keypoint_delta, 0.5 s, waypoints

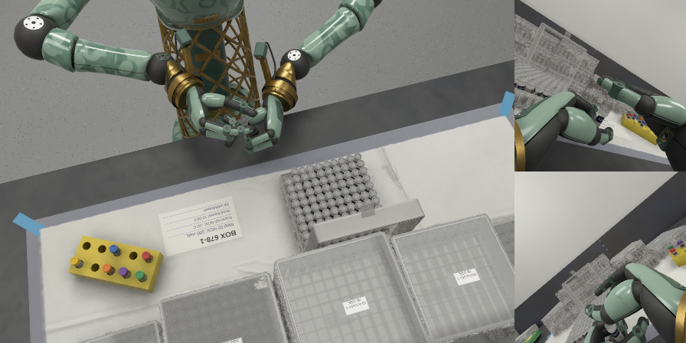R -28 590 379, 98 -1 -20, -20 -13 -97, 10, tips 13 24 104, 13 56 106, 6 37 63. L -56 654 369, -86 19 -47, -44 15 88, 0, tips 15 -32 103, 16 -33 55, 4 -32 53. Camera 705, -2 90 44, 100 2 0

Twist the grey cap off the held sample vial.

R521506524483485428471492441t500500500i500500500m500500500 L500502500499492501499493501t499475490i500505499m500503498
